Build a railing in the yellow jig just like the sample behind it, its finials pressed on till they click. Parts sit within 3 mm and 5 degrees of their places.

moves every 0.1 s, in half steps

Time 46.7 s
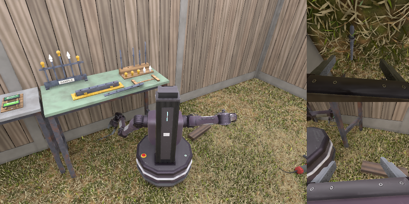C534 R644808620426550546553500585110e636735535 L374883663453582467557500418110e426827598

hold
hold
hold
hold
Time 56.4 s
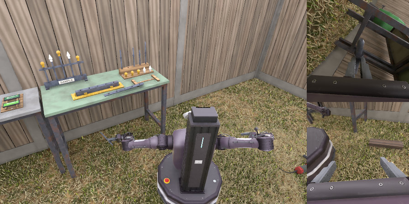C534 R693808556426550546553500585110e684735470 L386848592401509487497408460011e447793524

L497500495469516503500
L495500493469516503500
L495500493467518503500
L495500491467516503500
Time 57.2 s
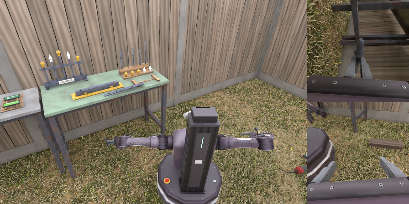C534 R693808556426550546553500585110e684735470 L384850587401507510495401515011e443781520

L496504471466514497500
L495504469466512497500
L495504465466512495500
L496502461469512493500
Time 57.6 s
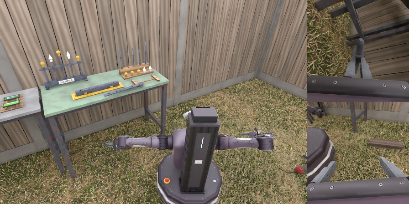C534 R692808556426550546553500585110e684735470 L383852579403515517493409541011e442775513

L497502457469510493500
L495504453467510491500
L496504451467510491500
L496504449467510493500
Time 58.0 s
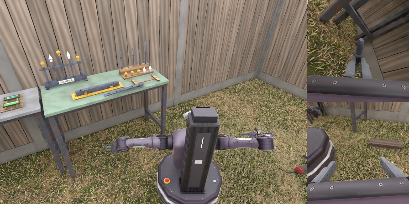C534 R692808556426550546553500585110e684735470 L383853568406526520492423563011e442768503

L496504451467512493500
L496502451467512491500
L496502449467512491500
L496502449467512493500
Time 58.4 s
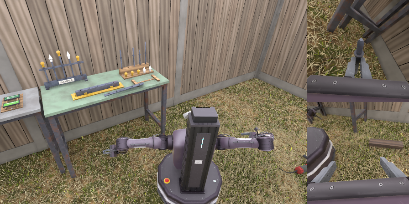C534 R692808556426550546553500585110e684735470 L382854558409537520494440580011e443761495

L496502449467512493500
L496504449469514493500
L496504449469514493500e512474476
L496502449468514495500e512476478
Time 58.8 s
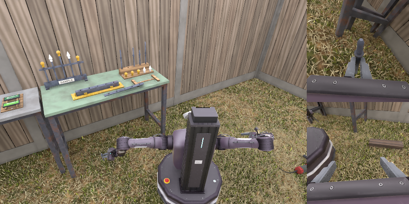C534 R692808556426550546553500585110e684735470 L381855546414548518501466594011e446755489

L498502449468514495500
L498504449467516493500
L496504449469516493500
L495500453471516493500
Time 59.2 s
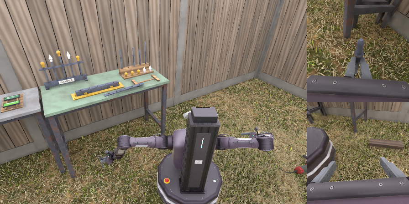C534 R692808556426550546553500585110e684735470 L380857534419557516512490599011e448748487

L498500463476512496500
L498500475484508498500
L498500486492504499500
hold
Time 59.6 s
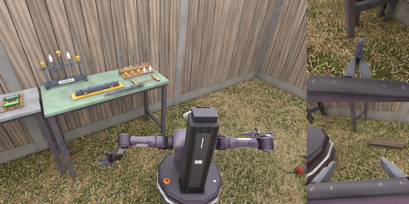C534 R693808556426550546553500585110e684735470 L380857530421560514517500598011e449745487

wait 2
R500498500 L500496500
R500494500 L500492500
R500488500e500486500 L500484500e501488496
R500480498e502478502 L500478500e500480498
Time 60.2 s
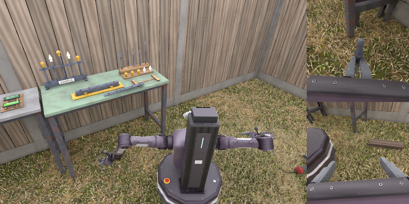C534 R692807556426550546553500585110e684734470 L380856530421560514517500599011e450744486

R500476498e502472500 L500474498e500474500
R500470500e502468500 L502470500e500468500
R500464500e502462500 L500460500e500462500
R502458500e500458500 L500454500e500456500
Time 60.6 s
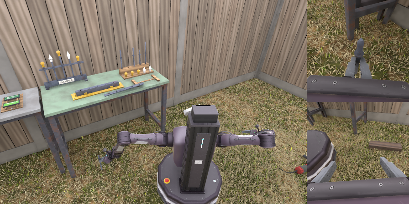C534 R692801556426550546553500585110e684727470 L380850530421560514517500599011e449737486

R502452500e498456500 L500450500e502454498
R500448500e494456497 L500446500e505452495
R500454498e496460497 L500452500e503456496
R500458498e500462498 L500456500e502458498
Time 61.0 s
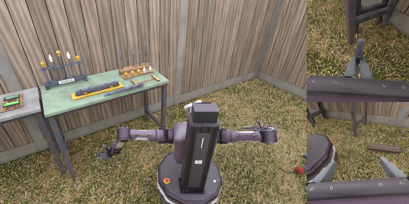C534 R693789556426550546553500585110e684717470 L380838530421560514517500599011e450727485

R500460500e500460500 L500458500e500460500
R500460500e500460500 L500458500e500460500
R500460500e500460500 L500458500e500460500
R500462500e502460500 L500460500e500460502
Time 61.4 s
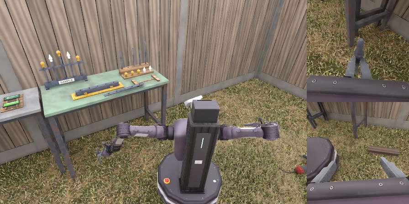C534 R692780556426550546553500585110e683708470 L379828530421560514517500599011e450718485

R500462500e502460500 L500460500e500460500
R500458500e500460500 L502456498e500458498
R502460498e500458500 L500456498e500458500
R502460498e500458500 L500456500e500458500
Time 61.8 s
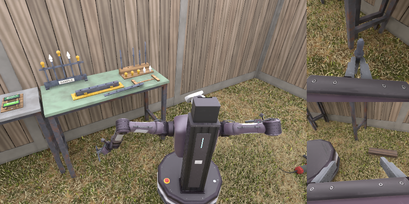C534 R693771556426550546553500585110e684699470 L380819530421560514517500599011e450709485

R500460500e500460500 L500458500e500458502
R500460500e500460500 L500460500e500460500
R500458500e500460500 L500458500e500460498
R500458498e500460500 L500456500e500458500
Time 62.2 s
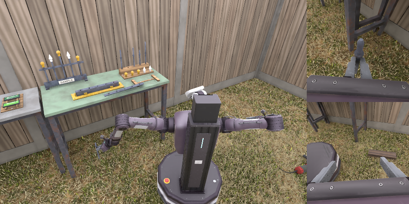C534 R692762556426550546553500585110e684690470 L379810530421560514517500599011e450700485

R500460498e500460500 L502458500e500458500
R500458500e500460500 L502456500e500458500
R500460500e500458500 L500456500e500458500
R502462500e502458502 L500458498e500460500
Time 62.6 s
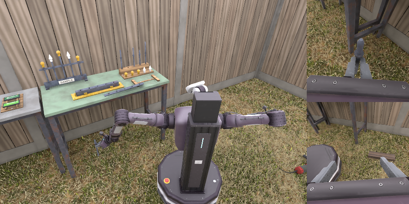C534 R692752556426550546553500585110e684680470 L380801530421560514517500599011e450690485

R502458500e500460500 L500458498e500458500
R500458498e500460500 L500458500e500458500
R500458498e500458500 L500456500e500458500
R500458500e500458500 L500456500e500456498
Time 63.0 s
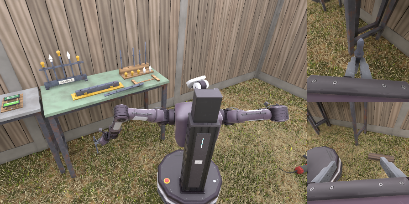C534 R692743556426550546553500585110e684671470 L380792530421560514517500599011e450681486

R500458500e500458500 L500454498e502456498
R500460500e500460500 L500458498e500460500
R502462498e500460500 L502460500e500460500
R502460498e500460500 L502460500e500460500
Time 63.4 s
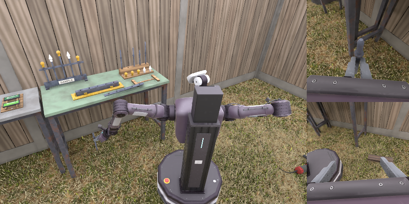C534 R693734556426550546553500585110e684662470 L380783530421560514517500599011e450672485

R500460498e500460500 L500458500e500460500
R500460500e500460500 L500456500e500458500
R500460500e500460500 L500456500e500458500
R500460500e500460500 L500458498e500460500
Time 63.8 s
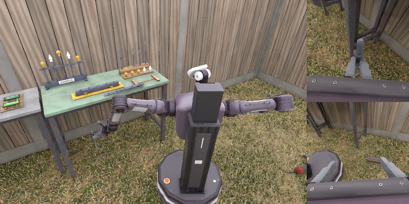C534 R692726556426550546553500585110e684653470 L380775530421560514517500599011e450663485

R500458498e500460500 L500458498e500460500
R500460498e500460500 L500458500e500460500
R502462500e500460500 L500460500e500460500
R502462500e500462500 L502460500e500460500
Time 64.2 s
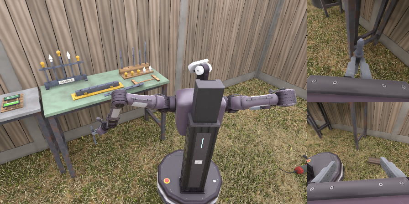C534 R692716556426550546553500585110e684644470 L379765530421560514517500599011e450654486

R500464498e502462500 L502462498e500462502
R500470498e504462503 L500468498e495466503
R500478500e504470503 L500476500e495474503
R500484500e502480502 L500482500e498482502
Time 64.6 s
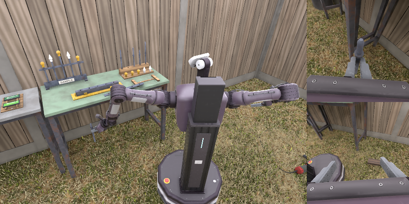C534 R692710556426550546553500585110e684636470 L379758530421560514517500599011e449647486

R500488498 L502488500e500490500
hold
hold
R502498500 L500496500
